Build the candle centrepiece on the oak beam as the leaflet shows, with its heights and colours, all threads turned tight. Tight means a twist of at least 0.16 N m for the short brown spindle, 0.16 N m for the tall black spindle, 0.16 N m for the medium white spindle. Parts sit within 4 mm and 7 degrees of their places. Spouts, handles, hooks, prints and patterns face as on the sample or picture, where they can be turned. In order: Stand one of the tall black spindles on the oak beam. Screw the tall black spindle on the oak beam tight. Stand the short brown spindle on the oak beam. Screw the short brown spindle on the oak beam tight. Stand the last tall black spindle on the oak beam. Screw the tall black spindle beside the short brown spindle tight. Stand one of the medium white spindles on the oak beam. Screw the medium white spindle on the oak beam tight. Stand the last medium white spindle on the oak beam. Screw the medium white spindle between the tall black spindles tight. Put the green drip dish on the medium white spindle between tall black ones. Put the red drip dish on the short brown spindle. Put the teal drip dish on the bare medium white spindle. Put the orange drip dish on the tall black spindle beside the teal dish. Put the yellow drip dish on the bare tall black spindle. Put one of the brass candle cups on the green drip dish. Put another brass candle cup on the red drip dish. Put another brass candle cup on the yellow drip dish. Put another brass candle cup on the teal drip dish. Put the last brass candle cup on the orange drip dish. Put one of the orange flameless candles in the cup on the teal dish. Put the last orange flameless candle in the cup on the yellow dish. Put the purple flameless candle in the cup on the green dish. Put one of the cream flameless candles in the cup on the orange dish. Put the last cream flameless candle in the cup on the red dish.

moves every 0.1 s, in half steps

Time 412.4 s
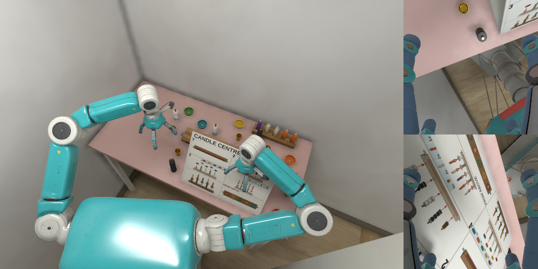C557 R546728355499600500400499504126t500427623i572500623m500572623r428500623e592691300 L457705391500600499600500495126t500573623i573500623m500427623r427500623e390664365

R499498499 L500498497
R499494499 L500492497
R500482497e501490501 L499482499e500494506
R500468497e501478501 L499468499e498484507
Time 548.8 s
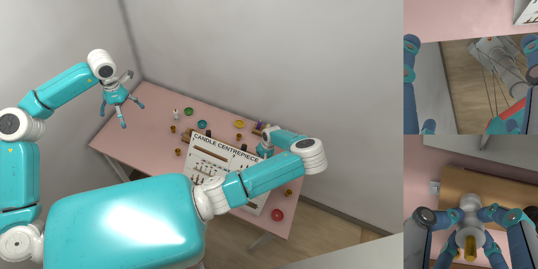C557 R580768392500600500454501589024t500481623i518500623m500518622r481500623e587664341 L429670392500600499597500524126t500573623i573500623m500427623r427500623e373636351

R500496497500606500500
R500496497500606500500e497496506
R500496497500606500500
R500496497500608500500
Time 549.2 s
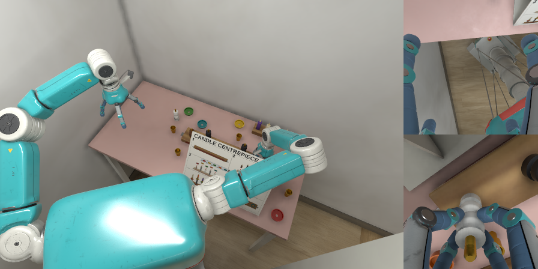C557 R580768393500600499531500595024t500482623i518500623m500518622r481500623e587663341 L429670392500600499597500524126t500573623i573500623m500427623r427500623e373636351

R500496497500608500500
R500496497500606500500
R500496497500606500500
R500496497500606500500i472499483m500475484r528499482
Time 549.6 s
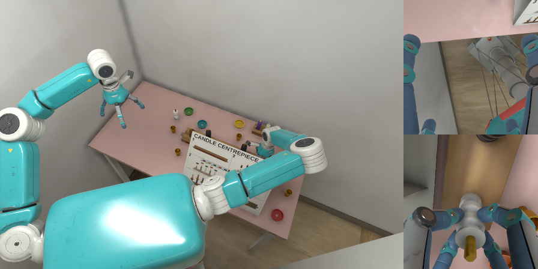C557 R580768393500600500590500544024t500482623i518500623m500518622r481500623e587663341 L429670392500600499597500524126t500573623i573500623m500427623r427500623e373636351

R500496497501606499500i472499483r528499482
R500496497501606499500i472499483r528499482
R500496497500606500500i472499483r528499482
R499496499500606500500i472499483r528499482
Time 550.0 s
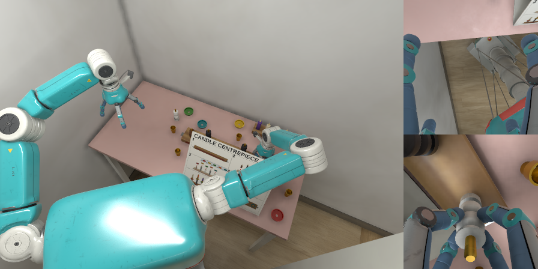C557 R580768392500600500594500467024t500481623i518500623m500518622r482500623e587663341 L429670392500600499597500524126t500573623i573500623m500427623r427500623e373636351

R499496499500608500500i472498483r528498482
R499496499500600500500i472498483r528498482
R499496499500564500500i472498483r528498482
Ri472498483r528498482
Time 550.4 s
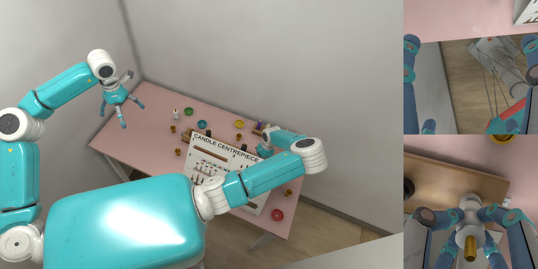C557 R580769392501600500554500416024t500481623i518500623m500518622r481500623e587664341 L429670392500600499597500524126t500573623i573500623m500427623r427500623e373636351

Ri472498483r528498482
Ri472498483r528498482
Rt500515492i478498488m499480489r522498488
Rt500505498i492499497m500493497r508499497
R499496499500496500500t500499500i501500500m500501500r499500500
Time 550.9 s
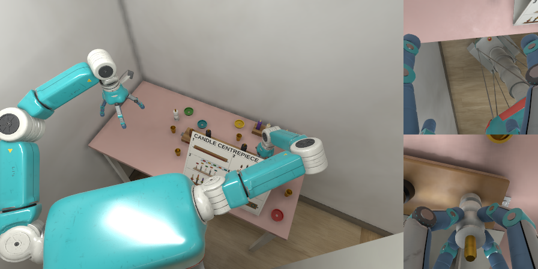C557 R580768392501600500553500415025t500481623i519500623m500519622r481500623e587664341 L429670392500600499597500524126t500573623i573500623m500427623r427500623e373636351

R499498499500488500500t500498500i502500500m500502500r498500500
R499498499500474500500t500497500i503500500m500503500r497500500
R500498500500442500500t500496500i503500500m500503500r496500500
R501498499500412500500t500497500m500503500
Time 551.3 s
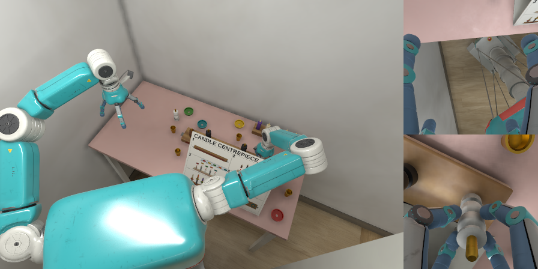C557 R579768393500600500571500430032t500477623i522500623m500522623r478500623e587664341 L429670392500600499597500524126t500573623i573500623m500427623r427500623e373636351

R501498499500396500500
R501496499500394500500t500499500i502500500r498500500
R501496499500394500500t500499500i502500500m500501500e497496506
R501498499500394500500t500499500m500501500
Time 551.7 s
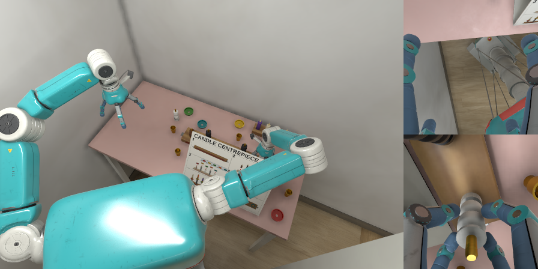C557 R580768392500600500599500510036t500475623i525500623m500524623r475500623e587663341 L429670392500600499597500524126t500573623i573500623m500427623r427500623e373636351

R500498500500394500500t500499500m500501500r499500500
R500498497500396500500
R500498497500396500500
R500496500500396500500
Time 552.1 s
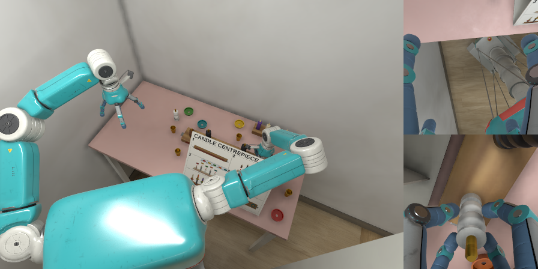C557 R580768392500600500571500571037t500475623i525500623m500525623r474500623e587663341 L429670392500600499597500524126t500573623i573500623m500427623r427500623e373636351

R500498500500394500500
R501498499500394500500
R500498497500396500500
R499496499500394500500
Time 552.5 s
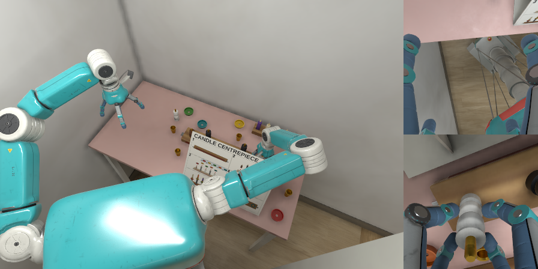C557 R580768392500600500500500600037t500474623i525500623m500525623r474500623e587664341 L429670392500600499597500524126t500573623i573500623m500427623r427500623e373636351

R500498500500394500500
R500498500500394500500
R501498499500394500500
R501496499500396500500
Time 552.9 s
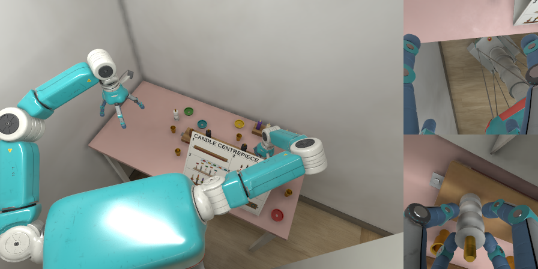C557 R580769392501600499422501563037t500474623i525500623m500525623r474500623e587664341 L429670392500600499597500524126t500573623i573500623m500427623r427500623e373636351

R501496499501396501500
R499498499501394501500
R499498499500394500500
R499498499500394500500
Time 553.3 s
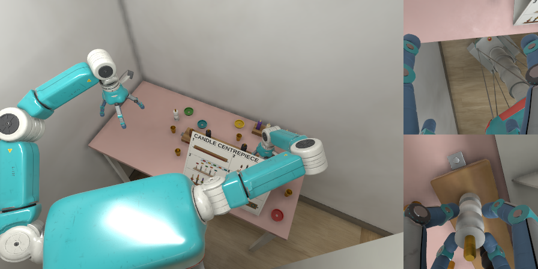C557 R579768392500600500401500489037t500474623i525500623m500525623r474500623e587664341 L429670392500600499597500524126t500573623i573500623m500427623r427500623e373636351

R501498499501394499500
R501498499501396499500e499498501
R501496499500396500500
R500496500500394500500
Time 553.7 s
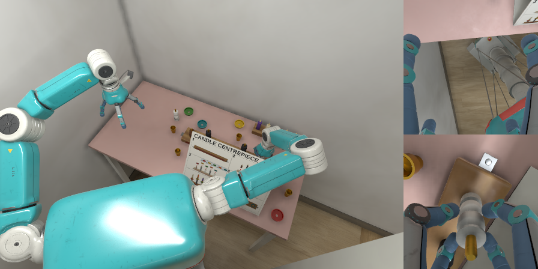C557 R580768393500600500437500422037t500474623i525500623m500525623r474500623e587664341 L429670392500600499597500524126t500573623i573500623m500427623r427500623e373636351

R501498499500394500500
R499498499500402500500
R499498499500438500500
hold
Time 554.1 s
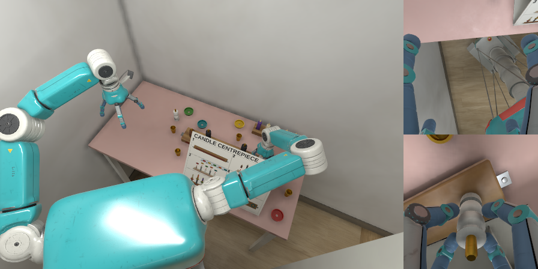C557 R579768392501600500489500401037t500474623i525500623m500525623r474500623e587664341 L429670392500600499597500524126t500573623i573500623m500427623r427500623e373636351

hold
R501498499500500500500
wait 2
Rt500504500i495500500m500497501r504500500
R501496499500504500500t500505500i494500500m500496501r505500500
R500496500500514500500m500496500r505500500
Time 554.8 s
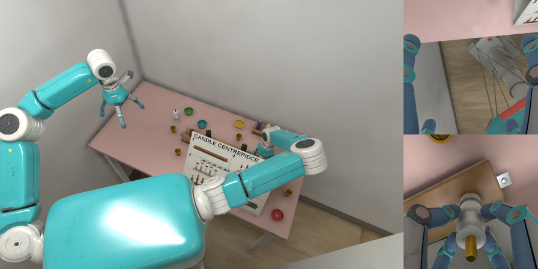C557 R580769392501600500489500401035t500476623i523500624m500524623r476500623e587664341 L429670392500600499597500524126t500573623i573500623m500427623r427500623e373636351

R500498500500528500500t500505500i494500500m500494500r505500500
R499498499500558500500t500505500i496500500m500494500r505500500
R500498497500588500500t500501500i498500499m500499500r501500500
R500498497500602500500t500507496i486500493m500488494r511500494
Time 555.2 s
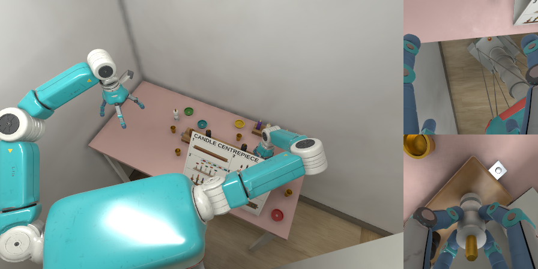C557 R580768393500600500449500414027t500480624i520500624m500520624r480500624e587664341 L429670392500600499597500524126t500573623i573500623m500427623r427500623e373636351

R500498497500604500500t500515492i476500486m500478487r521500488
R499498499500604500500i477500487m500479488e497496506
R500496500500604500500t500514493i479500489m500481490r520500490
R500496500500606500500
